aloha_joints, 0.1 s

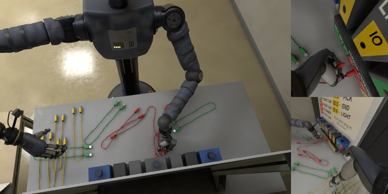R joints -53 110 35 88 152 -55 -41, 493 -350 296, -28 37 -88, 79 61 0, 96, tips 15 -12 123, 21 106 124, 4 106 125, -13 107 122, -28 104 102. L joints 32 25 -51 89 20 -76 148, 585 124 45, 45 -55 -70, -10 -81 58, 3, tips 17 -34 106, 18 -59 108, 7 -45 63, -10 -43 56, -22 -42 51. Torso joints 854. Base. Camera 709 6 1108, -40 7 -91, 15 99 1
[0.555, 0.437, -0.893, 1.548, 0.346, -1.330, 2.581, 0.03, 0.017, -0.034, 0.106, 0.018, -0.059, 0.108, 0.007, -0.045, 0.063, -0.010, -0.043, 0.056, -0.022, -0.042, 0.051, -0.918, 1.928, 0.604, 1.540, 2.646, -0.960, -0.714, 1.00, 0.015, -0.012, 0.123, 0.021, 0.106, 0.124, 0.004, 0.106, 0.125, -0.013, 0.107, 0.122, -0.028, 0.104, 0.102, 0.854, 0.000, 0.000, 0.000]

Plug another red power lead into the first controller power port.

[0.556, 0.429, -0.895, 1.524, 0.341, -1.313, 2.576, 0.00, 0.019, -0.044, 0.101, 0.021, -0.047, 0.102, 0.007, -0.044, 0.063, -0.010, -0.043, 0.055, -0.022, -0.042, 0.050, -0.917, 1.927, 0.603, 1.542, 2.645, -0.960, -0.713, 1.00, 0.015, -0.012, 0.123, 0.021, 0.106, 0.124, 0.004, 0.106, 0.125, -0.013, 0.107, 0.122, -0.028, 0.104, 0.102, 0.853, 0.000, 0.000, 0.000]
